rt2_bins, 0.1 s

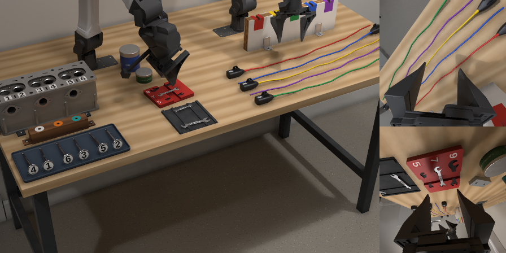R 345 -141 844, -7 51 -86, -99 -11 1, 63. L 379 296 888, 37 -5 -93, -78 -56 -28, 75. Camera 1861 -851 1883, -72 37 -59, 46 89 0

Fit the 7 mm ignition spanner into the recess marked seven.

0 128 125 137 129 128 128 1 128 128 128 128 128 128 0
